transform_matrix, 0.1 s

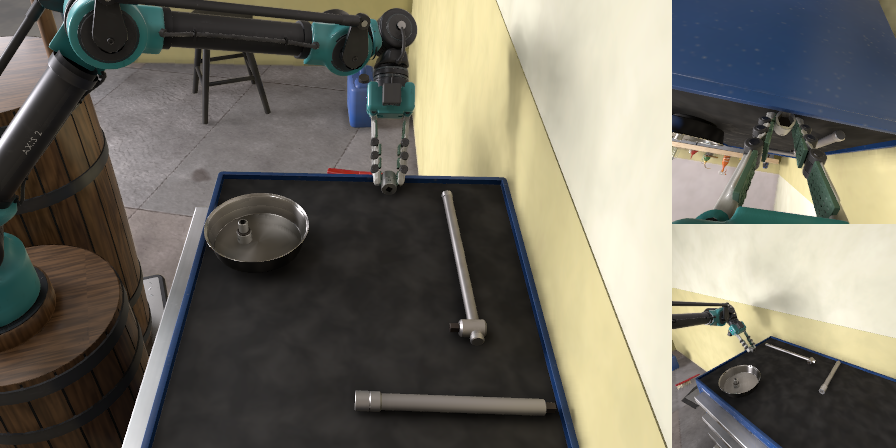R 324 689 979, 66 -24 -71, 34 94 0, 26. Camera 1180 310 1673, -72 23 -66, 31 95 0
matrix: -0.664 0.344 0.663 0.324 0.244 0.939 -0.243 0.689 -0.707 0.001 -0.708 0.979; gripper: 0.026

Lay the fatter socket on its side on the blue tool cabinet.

matrix: -0.664 0.345 0.663 0.324 0.244 0.939 -0.243 0.689 -0.707 0.000 -0.708 0.976; gripper: 0.000
